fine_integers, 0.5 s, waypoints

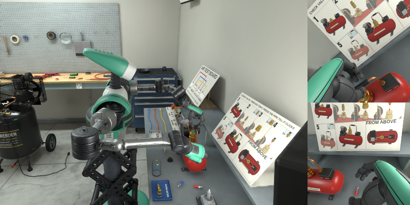R 413 -361 255, 0 65 -76, 98 -14 -11, 48, tips 15 15 124, 23 78 125, 6 78 125, -10 40 66, -22 39 60. L 482 -137 283, 0 0 -100, -100 0 0, 19, tips 15 -32 123, 24 -65 125, 6 -66 125, -10 -40 66, -21 -39 59. Base. Camera 184 -1119 818, 6 93 -37, 100 -6 0
41338,-36092,25488,-19511,-16257,-5980,4788,1527,1525,12414,2347,7783,12517,605,7844,12533,-999,4002,6617,-2170,3935,5972,48249,-13684,28252,-22214,22179,-17,1868,1522,-3219,12328,2351,-6541,12499,581,-6633,12460,-983,-4011,6551,-2137,-3878,5918,0,0,0

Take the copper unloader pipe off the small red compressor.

41351,-36083,25489,-19513,-16260,-5984,4778,1531,1557,12425,2356,7774,12526,602,7864,12537,-1002,4009,6638,-2096,3933,5956,48523,-13257,26954,-22300,22111,55,1696,1458,-2641,12448,2411,-6640,12568,583,-6506,12544,-993,-4013,6641,-2130,-3952,5918,-11,1,-1
